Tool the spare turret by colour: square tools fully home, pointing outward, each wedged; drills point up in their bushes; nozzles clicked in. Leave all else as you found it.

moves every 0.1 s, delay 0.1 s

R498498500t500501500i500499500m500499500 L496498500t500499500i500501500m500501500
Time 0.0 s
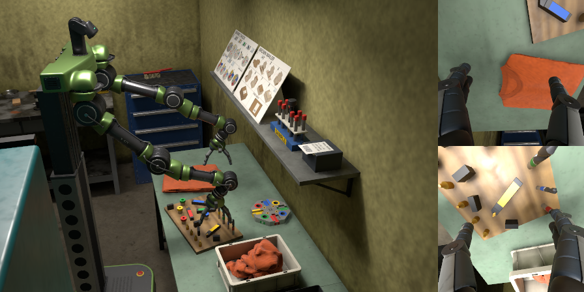C529 R494825666500600500599500511126t500425646i512574647m488574647e429739665 L497804773499600500401499489126t500575645i512426647m488426647e439704774

R499498500t500509500i500491500m500491500 L497498501500499500500t500491500i500509500m500509500
R500497500500500499500t500512500i500488500m500488500 L497498503500498499500t500488500i500512500m500512500
R504494499500500497500t500511500i500489500m500489500 L498500511501493499500t500489500i500511500m500511500
R510489498500501495500t500510499i500490499m500490499 L501500521502487498500t500489500i500511500m500511500
R518483497501501493500t500511500i500489500m500489500 L502503535503478497500t500489500i500511500m500511500e485534522
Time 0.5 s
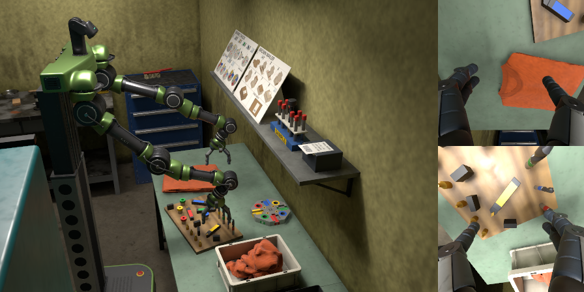C529 R495824666502600500599498511106t500437646i512561647m488561647e429739665 L498804775500600501401500484107t500563646i512439647m488439647e439704775

R526477496501501490500t500511500i500489500m500489500 L502504548504469496500t500489500i500511500m500511500e484531529
R531472495501502488500t500512500i500488500m500488500 L499505557505462496500t500489500i500511500m500511500e483529533
R533468494501502487500t500501500i500500499m500500499 L496505561505458495500t500489500i500511500m500511500e481530534
R532465493501502486500t500515499i500489500m500489500 L493503561505457495500t500489500i500511500m500511500e473534532
R532463492501502486500t500504500i500496500m500496500 L489501558504456494500t500495500i500504500m500504500
